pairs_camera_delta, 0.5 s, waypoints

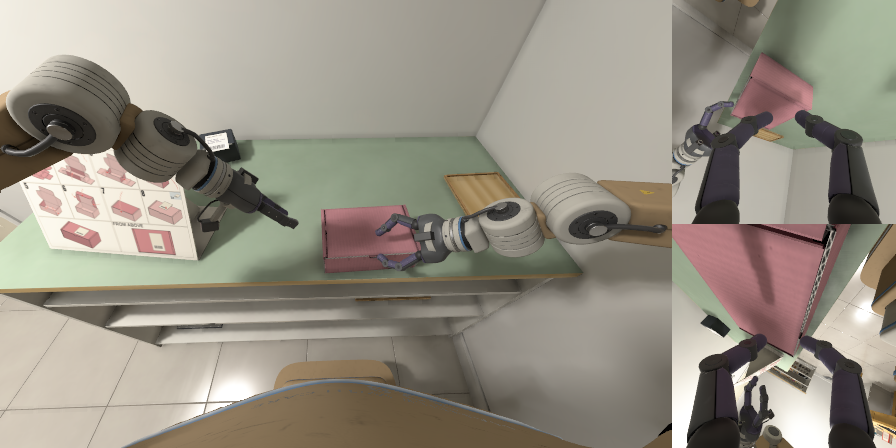R 104 47 504, -65 18 74, 4 98 -20, 39, tips 0 -28 146, 0 27 147. L -102 -15 467, 53 35 77, -62 -47 63, 25, tips 0 21 146, 0 -21 147. Base. Head -2 51. Camera 524, 0 -63 -78

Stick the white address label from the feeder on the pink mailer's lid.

R: position x=+28 y=-26 z=-16 rotation rx=-0.1 ry=+0.0 rz=-0.1 grip=+1 thumb thumb_x=+0 thumb_y=-1 thumb_z=+0 index index_x=+0 index_y=+1 index_z=+0 | L: grip=+1 thumb thumb_x=+0 thumb_y=+0 thumb_z=+0 index index_x=+0 index_y=+0 index_z=+0 | base forward=+0 left=+0 turn_left=+0.0
